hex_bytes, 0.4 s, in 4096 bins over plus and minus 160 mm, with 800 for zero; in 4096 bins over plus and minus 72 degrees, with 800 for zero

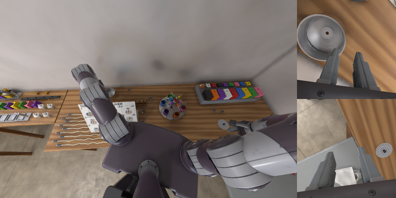R 478 594 97, 0 100 0, 21 0 98, 42. L -440 780 518, 0 100 0, -83 0 -55, 28. Base. Camera 923, 0 87 49, 100 0 0

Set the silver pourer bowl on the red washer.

7FC7FD8018008008008D68247D291A800800800B46800800800
